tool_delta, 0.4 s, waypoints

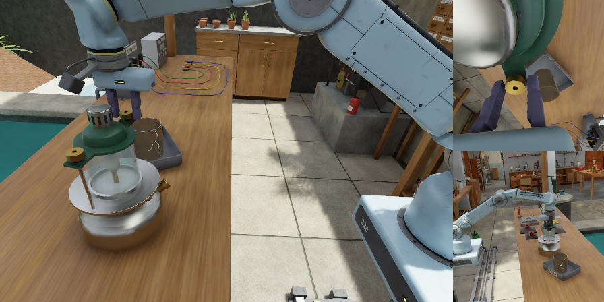R -208 227 477, -1 100 1, -100 -1 9, 33. Base. Camera 460, 3 55 84, 100 -5 0

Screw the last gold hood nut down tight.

R513493500500501397500 B500500500
